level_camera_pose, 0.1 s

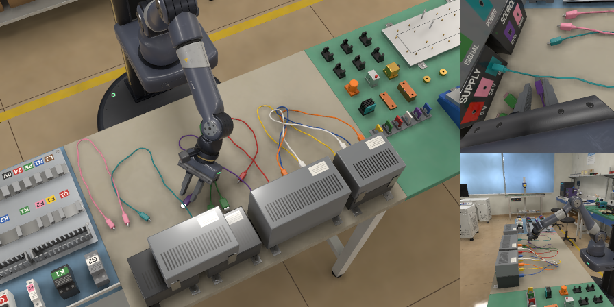R -86 1463 665, -35 76 -54, -83 0 55, 25. Base. Camera 1503, 2 88 48, 100 -2 0
R479866416465576446417500555025 B500500500

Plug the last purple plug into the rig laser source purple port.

R478871416465576446417500555025
